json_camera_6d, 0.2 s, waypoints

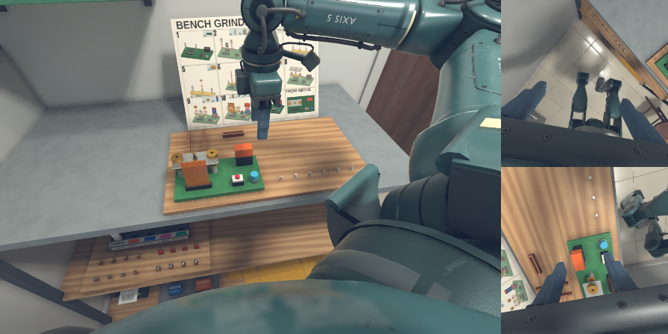R 18 -91 483, -1 70 72, 18 71 -68, 57. L -360 22 120, 0 70 72, 76 -46 45, 110. Base. Head -40 46. Camera 442, 0 -70 -72
{"right": {"position": [0.018, -0.091, 0.483], "rotation": [0.984, -0.122, 0.128, 0.177, 0.707, -0.684], "gripper": 0.057}, "left": {"position": [-0.360, 0.022, 0.120], "rotation": [-0.646, -0.548, 0.532, 0.764, -0.464, 0.448], "gripper": 0.110}, "base": [0.000, 0.000, 0.000], "head": [-0.702, 0.800]}

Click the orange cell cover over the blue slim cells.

{"right": {"position": [0.048, -0.090, 0.462], "rotation": [0.984, -0.124, 0.127, 0.178, 0.705, -0.687], "gripper": 0.060}, "left": {"position": [-0.361, 0.022, 0.120], "rotation": [-0.646, -0.548, 0.532, 0.764, -0.464, 0.449], "gripper": 0.110}, "base": [0.000, 0.000, 0.000], "head": [-0.694, 0.799]}
